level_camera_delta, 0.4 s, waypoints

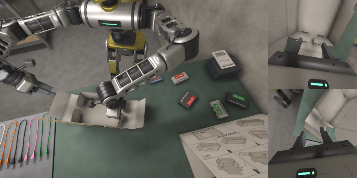R -433 484 217, 37 93 -5, 67 -31 -67, 51. L -111 552 138, 0 100 -1, 12 1 99, 67. Base. Camera 641, -7 91 40, 100 8 0

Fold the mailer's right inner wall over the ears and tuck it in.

R453539480479457493505 L500506501501500500500 B500500500
